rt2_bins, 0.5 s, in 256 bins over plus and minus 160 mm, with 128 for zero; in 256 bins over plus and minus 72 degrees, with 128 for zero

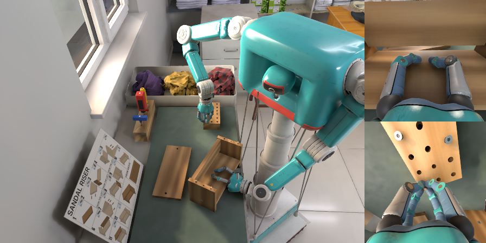R 189 -335 72, 0 0 -100, 31 95 0, 5, tips 0 -8 124, 9 0 125, 0 10 125, -14 0 123. L 377 -33 58, 42 -91 -6, -63 -34 69, 19, tips 0 18 121, 19 0 123, 0 -14 122, -13 0 122. Base. Camera 870 534 1090, -38 -63 -68, -82 57 -7

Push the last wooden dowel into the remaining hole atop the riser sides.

0 128 128 128 128 128 128 255 128 132 126 124 128 126 128 123 125 132 128 126 128 128 128 128 128 128 248 128 128 128 128 128 128 128 128 128 128 128 128 128 128 128
